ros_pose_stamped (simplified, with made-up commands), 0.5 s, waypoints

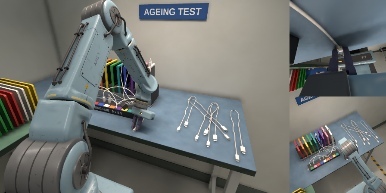R 462 26 816, -47 11 -88, -24 -97 1, 14. Camera -77 -248 1271, 82 34 -45, 38 -92 0
pose: {position: {x: 0.4623, y: 0.0257, z: 0.8161}, orientation: {x: -0.961, y: 0.117, z: 0.248, w: 0.026}}
gripper: {position: 0.0136}

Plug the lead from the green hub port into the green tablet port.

pose: {position: {x: 0.4695, y: 0.0224, z: 0.8143}, orientation: {x: -0.892, y: 0.167, z: 0.413, w: 0.078}}
